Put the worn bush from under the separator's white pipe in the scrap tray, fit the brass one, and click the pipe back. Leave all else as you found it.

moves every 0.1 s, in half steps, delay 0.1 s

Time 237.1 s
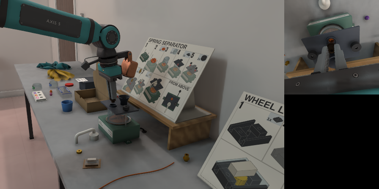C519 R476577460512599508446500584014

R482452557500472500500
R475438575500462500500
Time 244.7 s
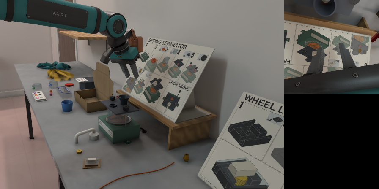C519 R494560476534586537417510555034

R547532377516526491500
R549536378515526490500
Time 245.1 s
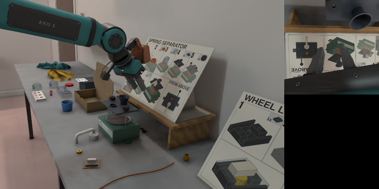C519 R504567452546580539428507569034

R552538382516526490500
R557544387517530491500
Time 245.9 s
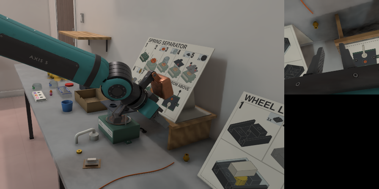C519 R524585420563568538449499586034

R580592482
R562582497
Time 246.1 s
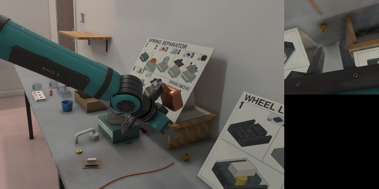C519 R532592416563568537449499586034

R543564506
R521536508
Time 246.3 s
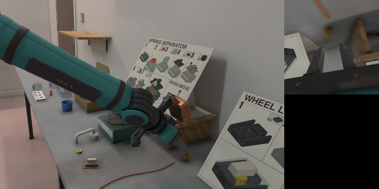C519 R538601415563568537449500586034

hold
R499502502
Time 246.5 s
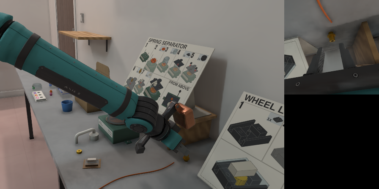C519 R541605416563568537449500586034

R497498501
hold
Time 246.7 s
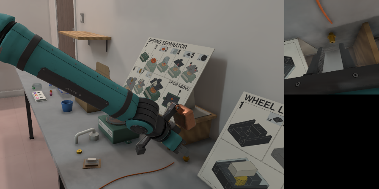C519 R541606416563568537449500586034

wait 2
R496498502
hold
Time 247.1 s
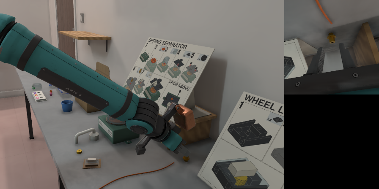C519 R541606416563568537449500586034

hold
hold
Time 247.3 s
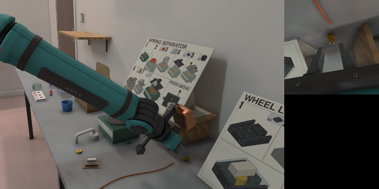C519 R541606417563568537449500586034

hold
R508506507
R517516515
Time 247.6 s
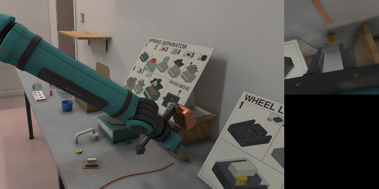C519 R541606417563568537449500586034

R524526519
R523524516
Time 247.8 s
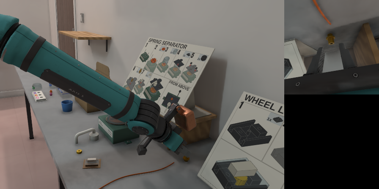C519 R543608419563568537449500586034

R516516512
R509508508
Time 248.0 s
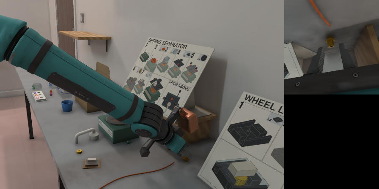C519 R545610419563568537449500586034

hold
hold
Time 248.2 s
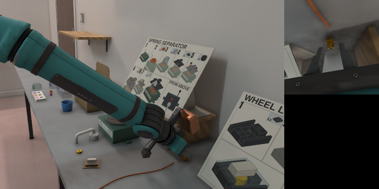C519 R546611420563568537449500586034

hold
R498498499500500500466
hold
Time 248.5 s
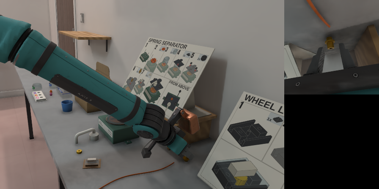C519 R546611420563568537449500586034

hold
hold
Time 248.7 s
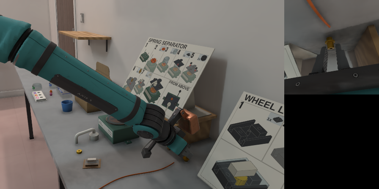C519 R546611420563568537449500586014

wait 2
R497490501
R497478501
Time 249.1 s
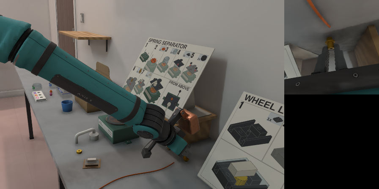C519 R546611420563568537449500586013

R497468501
R498462499
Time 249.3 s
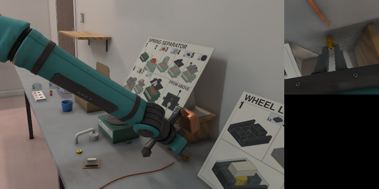C519 R546609420563568537449500586013

R498468499
hold
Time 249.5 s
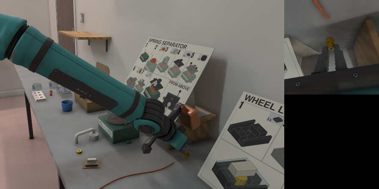C519 R546606420563568537449500586013

hold
hold
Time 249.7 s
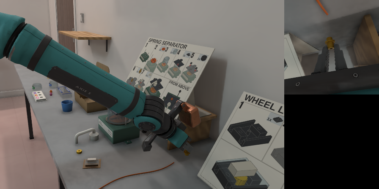C519 R546605420563568537449500586013

R480486498
R461472496
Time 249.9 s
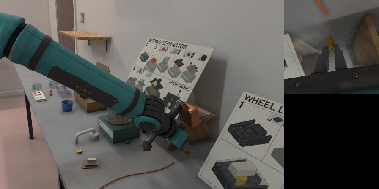C519 R546605420563568537449500586013

R428452493
R405438493500498500500
